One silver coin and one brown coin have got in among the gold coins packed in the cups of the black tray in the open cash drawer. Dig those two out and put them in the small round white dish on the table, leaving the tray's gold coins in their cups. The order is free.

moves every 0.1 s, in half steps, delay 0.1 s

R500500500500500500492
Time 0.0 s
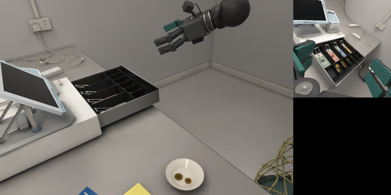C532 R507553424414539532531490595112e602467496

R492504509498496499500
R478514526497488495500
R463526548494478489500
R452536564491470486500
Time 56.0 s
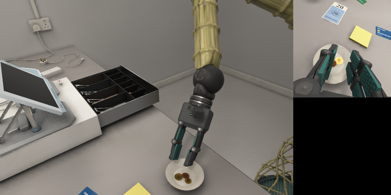C532 R514612350462572442416499554031e561504479

R485470535508488499500e572372406
R482476535507490501500e578376375
R481478537507490501500e576396365
R483478538507490501500e564424385
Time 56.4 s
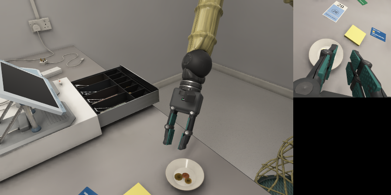C532 R510606358467575442411496546031e576477461

R480480549508488499500e555446404
R468476573514482499500e548460415
R460472590517476499500e538472430
R461474596517474499500
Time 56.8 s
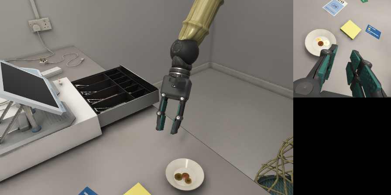C532 R506602367472578444408494538031e588464440

R459482598517474499500
R455488599517474499500
R457490598517474499500
R457492598517474499500
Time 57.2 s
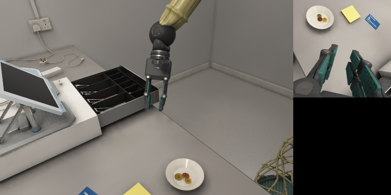C532 R496596392484585450402490515031e590463435

R457496598516474500500
R455500599516472500500
R455502599517474499500
R457506598517474499500
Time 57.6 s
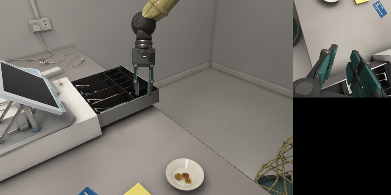C532 R486594414494591458401490493031e584468439

R457508598517474502500
R455512599517474502500
R457516598517474499500e459544520
R456520595517474499500e457548521
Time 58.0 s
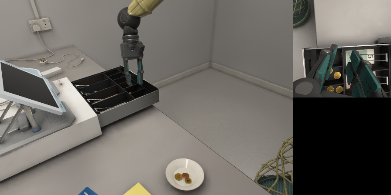C532 R477595436501595469404492473031e576475444

R456524595516474500500e458550527
R458530596516474500500
R462536586514474502500
R470538564511480502500
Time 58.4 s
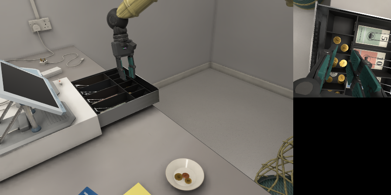C532 R467600458507598481411497454031e567486450

R481530539510488501500
R491516516
R497506500502498501500
hold
